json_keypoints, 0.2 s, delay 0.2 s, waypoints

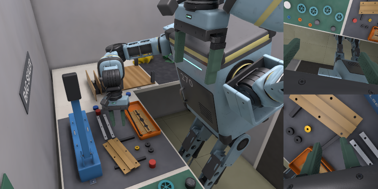R 432 -63 946, 0 22 -98, 88 -46 -11, 35. L 335 289 1344, 0 0 -100, 0 -100 0, 110. Base. Camera 592 634 1529, -31 -79 -53, -93 37 -1
{"right": {"points": [432.1, -89.0, 1063.4, 407.4, -50.3, 949.1, 455.9, -75.3, 943.4]}, "left": {"points": [334.8, 289.2, 1463.8, 334.7, 224.3, 1343.7, 334.7, 354.3, 1343.8]}, "base": [0.0, 0.0, 0.000]}

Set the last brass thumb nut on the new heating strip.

{"right": {"points": [385.4, -46.5, 1040.1, 358.7, -6.5, 926.8, 412.4, -17.2, 923.6]}, "left": {"points": [334.8, 289.3, 1463.9, 334.8, 224.3, 1343.9, 334.8, 354.3, 1343.8]}, "base": [-0.2, 0.6, 0.000]}
